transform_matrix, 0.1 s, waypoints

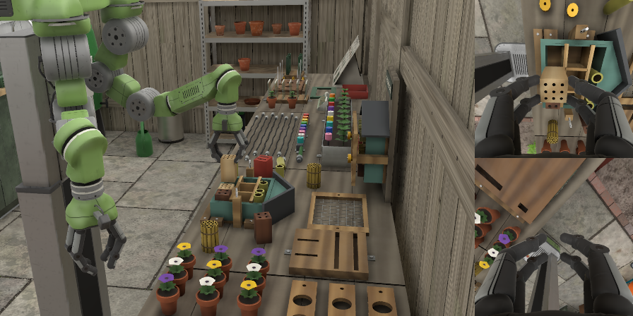R 293 -573 208, 1 1 -100, -71 -70 -1, 20, tips 19 -18 147, 18 18 147, -18 18 146, -18 -18 147. L 413 138 173, -1 0 -100, 100 0 -1, 40, tips 18 28 146, 18 -28 146, -18 -28 146, -18 28 146. Base. Camera 753 -1432 771, -18 92 -35, 98 18 -3
right matrix: 0.705 -0.709 0.006 0.293 -0.709 -0.705 0.006 -0.573 0.000 -0.009 -1.000 0.208; gripper: 0.020; thumb: 0.019 -0.018 0.147; index: 0.018 0.018 0.147; middle: -0.018 0.018 0.146; ring: -0.018 -0.018 0.147
left matrix: 0.001 1.000 -0.006 0.413 1.000 -0.001 0.002 0.138 0.002 -0.006 -1.000 0.173; gripper: 0.040; thumb: 0.018 0.028 0.146; index: 0.018 -0.028 0.146; middle: -0.018 -0.028 0.146; ring: -0.018 0.028 0.146
base: 0.000 0.000 0.000

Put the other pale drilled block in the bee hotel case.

right matrix: 0.705 -0.709 0.007 0.293 -0.709 -0.705 0.006 -0.574 0.000 -0.009 -1.000 0.207; middle: -0.018 0.018 0.147
left matrix: 0.009 1.000 -0.004 0.412 1.000 -0.009 0.002 0.138 0.002 -0.004 -1.000 0.156; gripper: 0.025; thumb: 0.018 0.019 0.144; index: 0.018 -0.014 0.142; middle: -0.018 -0.012 0.142; ring: -0.018 0.012 0.142
